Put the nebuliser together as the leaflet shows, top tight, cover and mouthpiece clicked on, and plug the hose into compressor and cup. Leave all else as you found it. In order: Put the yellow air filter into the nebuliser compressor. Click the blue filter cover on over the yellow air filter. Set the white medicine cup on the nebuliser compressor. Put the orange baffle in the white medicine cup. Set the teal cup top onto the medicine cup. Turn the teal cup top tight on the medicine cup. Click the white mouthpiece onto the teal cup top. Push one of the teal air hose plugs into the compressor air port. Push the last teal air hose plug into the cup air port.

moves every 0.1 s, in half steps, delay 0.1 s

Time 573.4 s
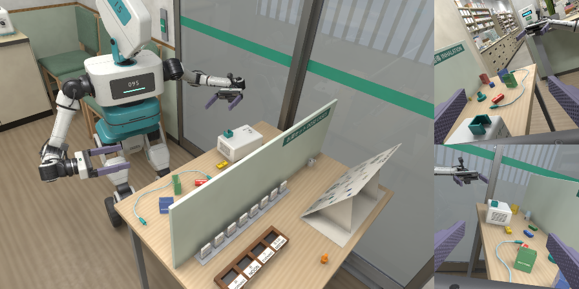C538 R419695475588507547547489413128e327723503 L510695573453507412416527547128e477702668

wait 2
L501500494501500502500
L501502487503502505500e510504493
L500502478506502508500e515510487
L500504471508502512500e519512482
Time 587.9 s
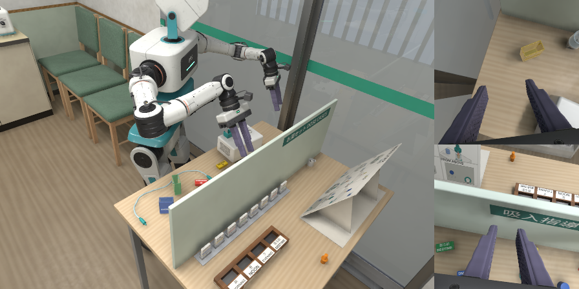C538 R536675457539585464432500427030e456622429 L589691575533593487465500406060e539650650

R452588469503498505500
R454590467
R456590467502498502500
R457590465504498503500
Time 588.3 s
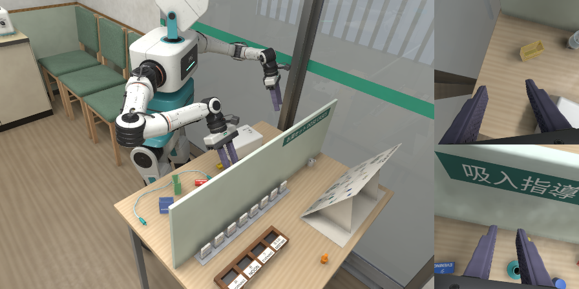C538 R525695450537586466433500426030e442629426 L589691575533593487465500406060e539650650

R459590466504498503497
R463586466502498502497
R466578469
R473558476502500502500
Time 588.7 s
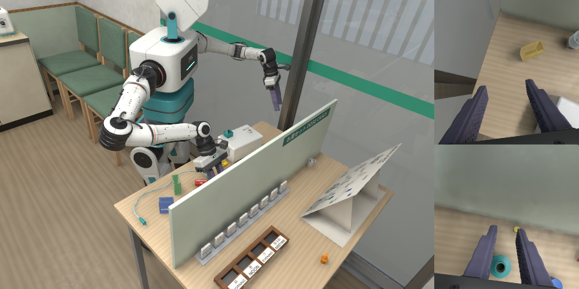C538 R516714443536588469434500425030e431632427 L588691575533593487465500406060e539650650

R484538486
R493518493
R498504498
hold
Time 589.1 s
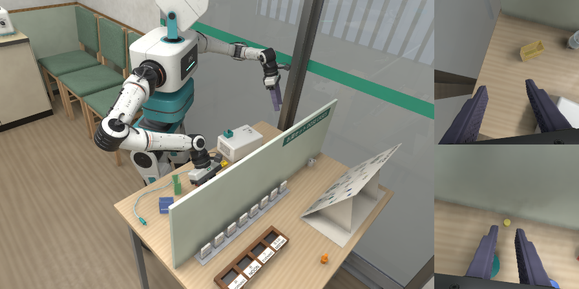C538 R513724439536588469434500425027e429633427 L589691575533593487465500406060e539650650

R500500500
R502504498
R507520493
R514538488
R519548483
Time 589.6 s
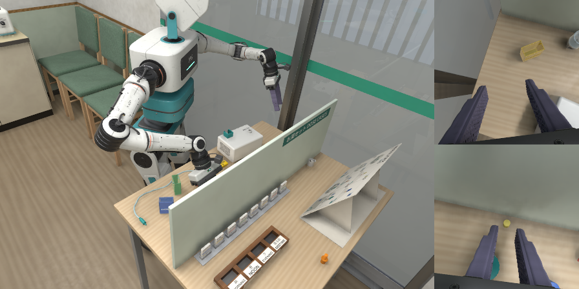C538 R513725439536588469434500425027e430633427 L588691575533593487465500406060e539650650

R521550483e537508497
R516542486e531506498
R516530488
R507518493
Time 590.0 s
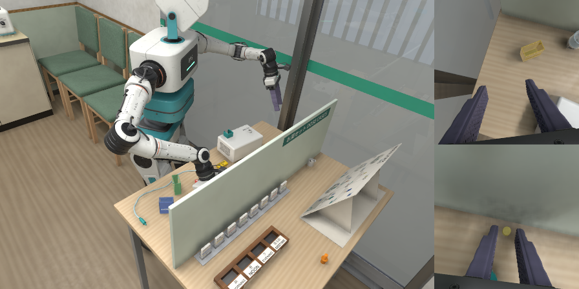C538 R517735435535588469434500425027e437636427 L589691575533593487465500406060e539650650

hold
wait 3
R500500500500500500483
hold
hold
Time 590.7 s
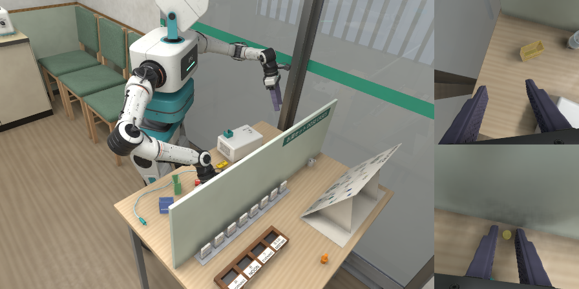C538 R518738434536588469434500425027e438637427 L589691575533593487465500406060e539650650

hold
hold
hold
R500496502
R501478506500498500500
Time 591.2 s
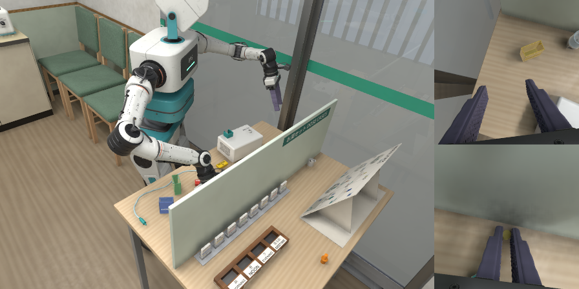C538 R518738434536588469434500425012e438637427 L589691575533593487465500406060e539650650

R506460517500494500500
R514452544500488500500
R522452572500480500500
R527458591500474500500
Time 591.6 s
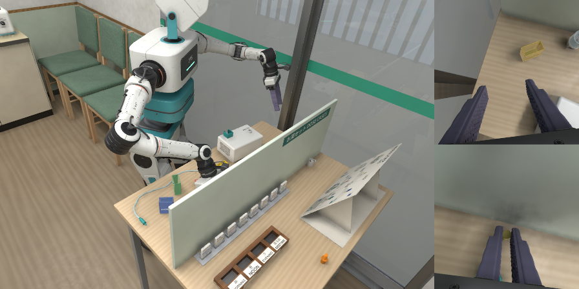C538 R519730439537588471438500422012e437635426 L588691575533593487465500406060e539650650

R530464597500472500500
R530468599500474500500e558500504
R530470599500474502500
R530470599500472500500
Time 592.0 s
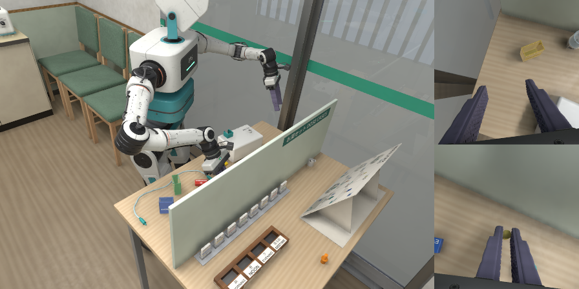C538 R526722460542588479455500411013e445635427 L589691575533593487465500406060e539650650

R530472599500472500500
R528474601502472500500e574496519
R530476601502472500500
R530478601500472500500
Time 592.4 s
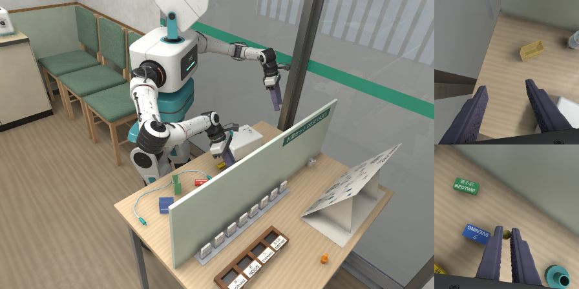C538 R532716482545588488474500403013e461635430 L588691575533593487465500406060e539650650

R529480603500472500500
R527482603502472500500e578498544
R527482603502472500500e576494548
R529484603500472498500e573496551
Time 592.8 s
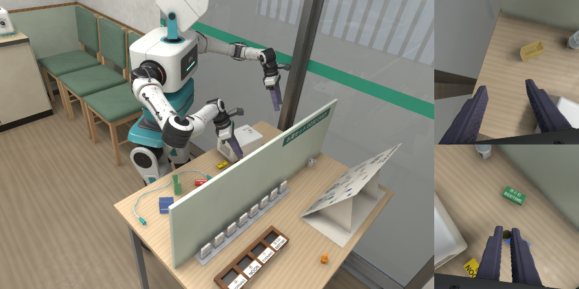C538 R538711504546589498495500400013e478635438 L589691575533593487465500406060e539650650

R529488603500474498500e570498557
R529490603502474500500e564500560
R527492603502472500500e558498561
R527492603500472500500
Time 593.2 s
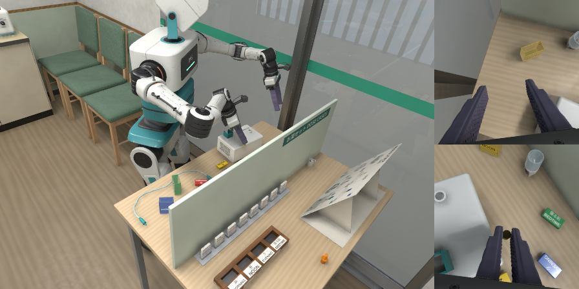C538 R544708527546588507515500401013e494635451 L589691575533593487465500406060e539650650

R527490603500472498500
R526492599502474498500
R521500588502476500500
R517512563502484500500e524504546
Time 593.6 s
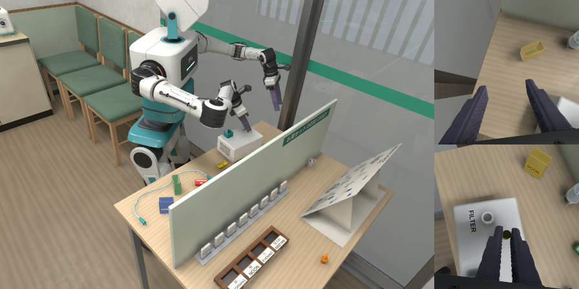C538 R550707549544588516535500406013e505635465 L589691575533593487465500406060e539650650

R509522534500490500500
R504516513
hold
hold
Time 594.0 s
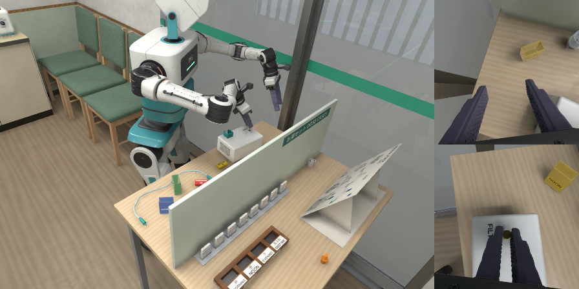C538 R552710558542589520543500410013e509636473 L589691575533593487465500406060e539650650

hold
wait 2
R502504498
R507508497
R507510497
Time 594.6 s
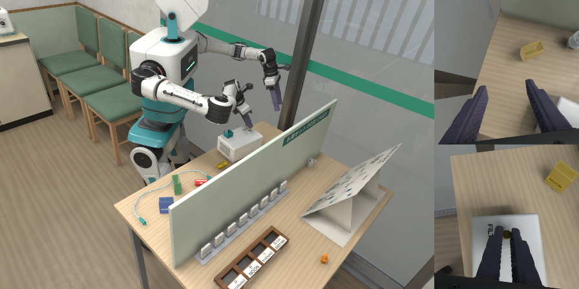C538 R552710558542588520543500410013e508636472 L589691575533593487465500406060e539650650

R504510499
R502512500
R500514500
R498518498
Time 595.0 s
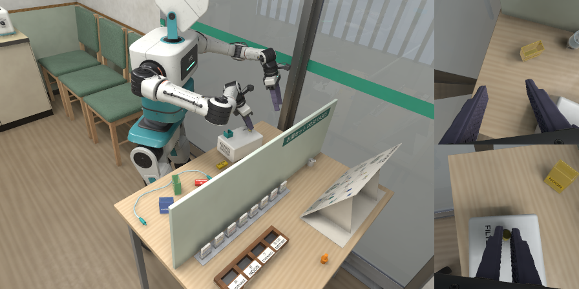C538 R554712558542588520543500410013e508638472 L588691575533593487465500406060e539650650

R496498497
hold
hold
hold
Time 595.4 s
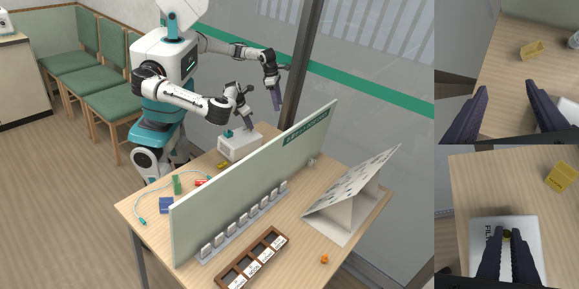C538 R553712558542588520543500410013e508638472 L589691575533593487465500406060e539650650

hold
hold
R498500500
hold
R498502500
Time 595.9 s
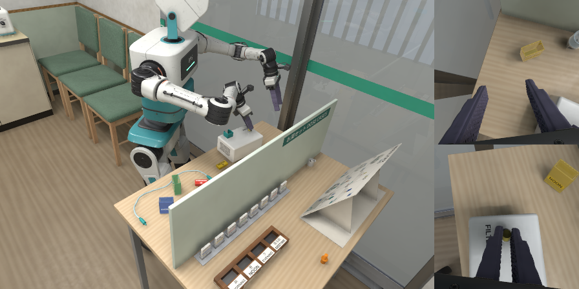C538 R553712558542588520543500410013e508638472 L589691575533593487465500406060e539650650

R498506500
R498510500
R500514500
R500500500500500500500
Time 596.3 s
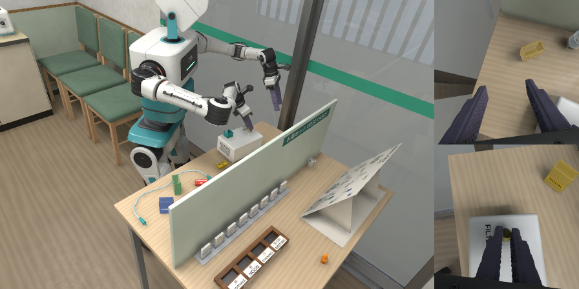C538 R553712558543588520543500410013e508638472 L588691575533593487465500406060e539650650

hold
hold
hold
hold
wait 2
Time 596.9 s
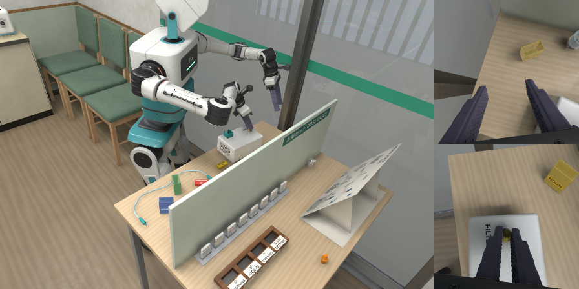C538 R553712558543588520543500410013e508638472 L589691575533593487465500406060e539650650

R500502500
R498506500
R498508500
R498510500500500502500
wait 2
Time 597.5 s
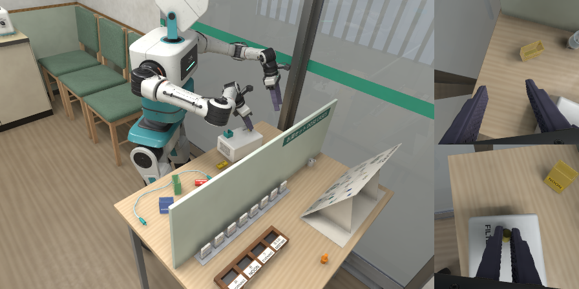C538 R553712558543588520543500410013e508638472 L588691575533593487465500406060e539650650

hold
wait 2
R496510497
R495510495
R492510497
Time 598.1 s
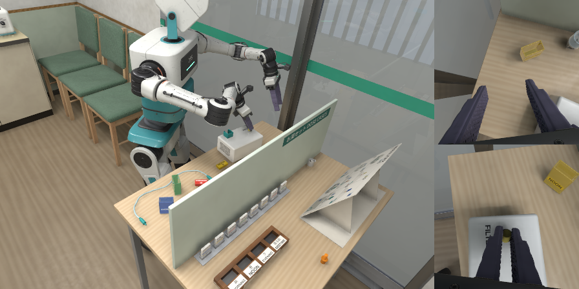C538 R553712558543588520543500410013e508638472 L588691575533593487465500406060e539650650

R492510499
hold
R496510501
hold
R495510503
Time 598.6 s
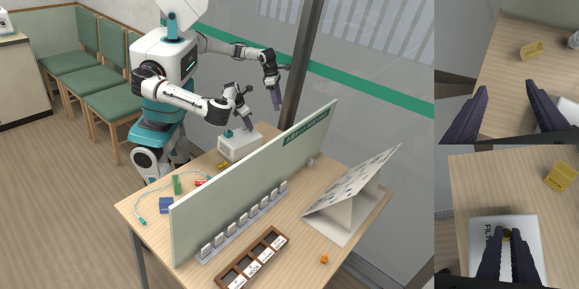C538 R553712558543588520543500410013e508639472 L588691575533593487465500406060e539650650

R497510504
R499510504
R500508502
R496508501
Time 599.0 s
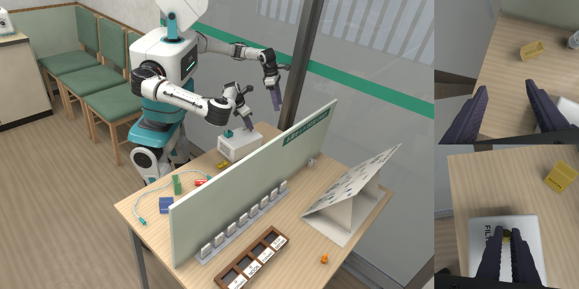C538 R553713558543588520543499410013e508639473 L588691575533593487465500406060e539650650

R494508499
hold
R494510499
R496510499500502502500
R496512499
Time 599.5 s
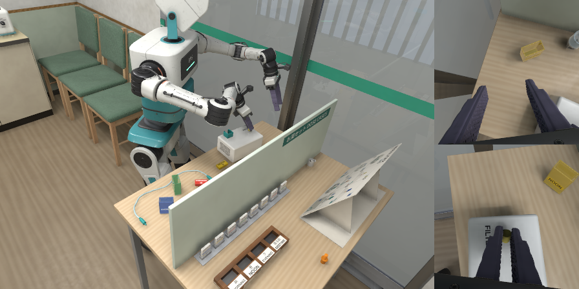C538 R553713558543588520543500410013e508639472 L588691575533593487465500406060e539650650

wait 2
R496510499
R496510497
R497510495
R495510493
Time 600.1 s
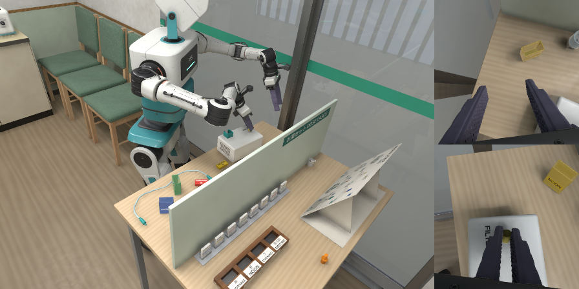C538 R554713558544588520542500409013e508639472 L588691575533593487465500406060e539650650

hold
R495510491
R494510489
R492510489
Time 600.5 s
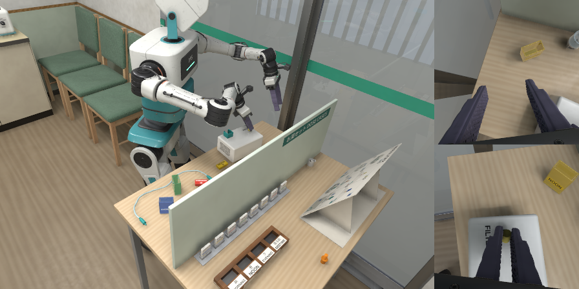C538 R553713558544587521543500410013e508639472 L588691575533593487465500406060e539650650

hold
R495512491
R499512494
R499512496
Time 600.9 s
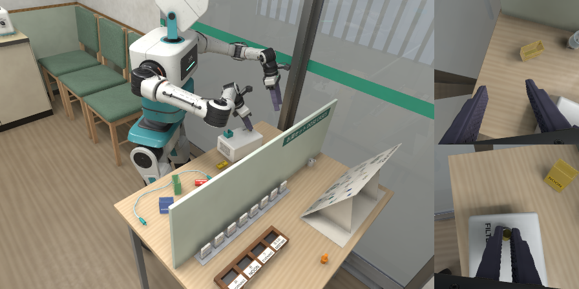C538 R552712558544587521543500410013e507639471 L588691575533593487465500406060e539650650

R498510498
R500510498
R500510500
R501510504
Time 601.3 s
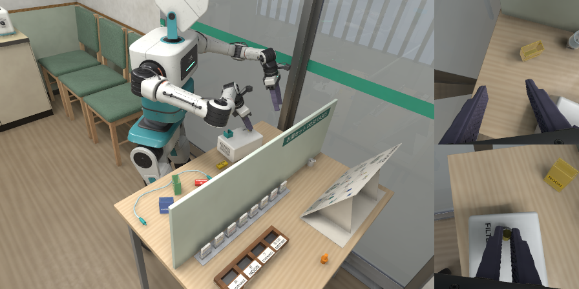C538 R552713558543588520543500409013e508639472 L588691575533593487465500406060e539650650

hold
R499508504
R498508500
R498508500502500502500
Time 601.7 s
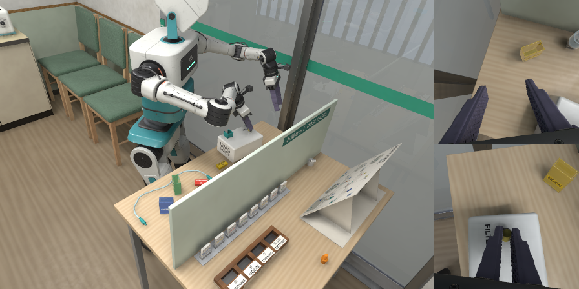C538 R553713558543588519542499409013e508639473 L588691575533593487465500406060e539650650

hold
hold
hold
R498510500
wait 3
R498510502
R499508504
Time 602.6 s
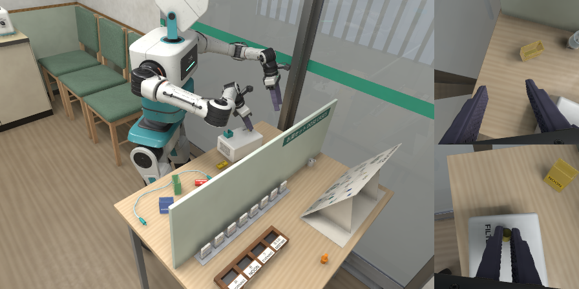C538 R553713558543588520542500409013e508639472 L588691575533593487465500406060e539650650

R501510506
R501508506500500502500
R501508504
R499508504
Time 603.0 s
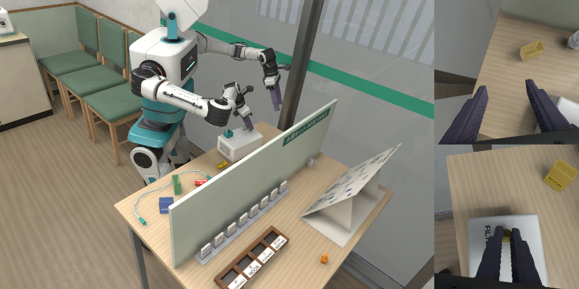C538 R554713558543588519542500409012e508639473 L588691575533593487465500406060e539650650

hold
hold
R496508499
R496508497
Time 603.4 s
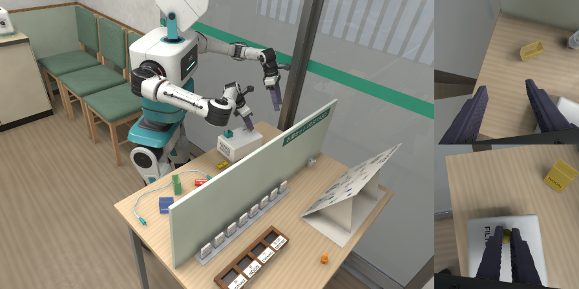C538 R554713558543588519542500409012e508639473 L588691575533593487465500406060e539650650

hold
R495510495
R495510491
R494510489
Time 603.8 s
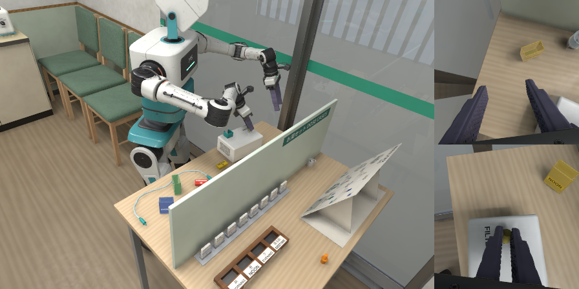C538 R554713558543588520542500409012e508640473 L588691575533593487465500406060e539650650

hold
R492510487
R494512485
R496512485
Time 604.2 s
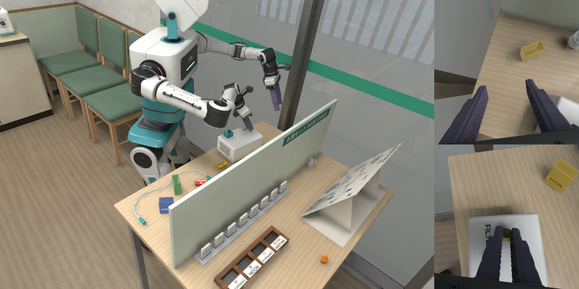C538 R553713558543588521543501410013e507640471 L588691575533593487465500406060e539650650

R498512486
hold
R499510492
R501510494
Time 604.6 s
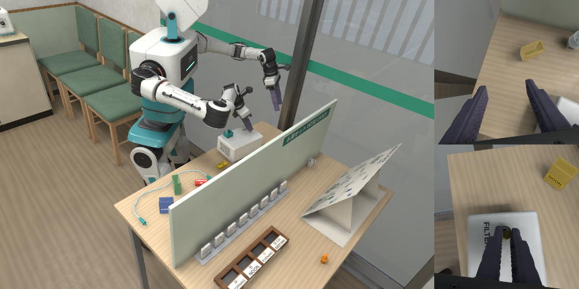C538 R553713557543588521543501410013e507640470 L588691575533593487465500406060e539650650

hold
R501510496498500502500
hold
R501510496498498502500
R500508498
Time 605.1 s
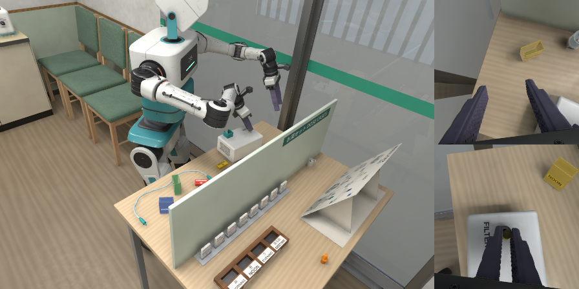C538 R553713557543588521543501410013e507640471 L588691575533593487465500406060e539650650

R500508502
R499510504
hold
R498508502
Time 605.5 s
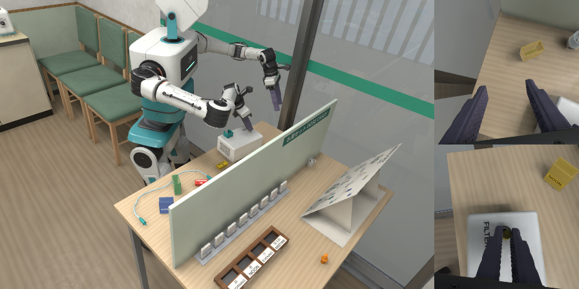C538 R553713557543588520543500410013e507640471 L588691575533593487465500406060e539650650

R498508500
R498508500500502502500
hold
hold
R498508502
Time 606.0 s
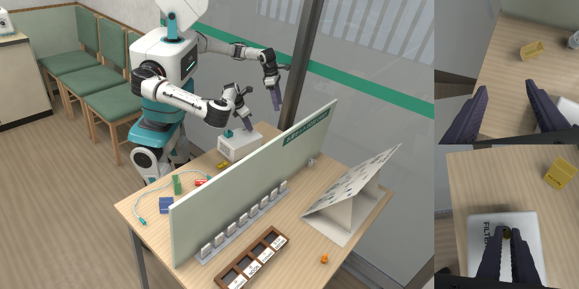C538 R553713557543588520542500409013e508640471 L588691575533593487465500406060e539650650

R497510506
R497510510
R496508512
hold
R498508500
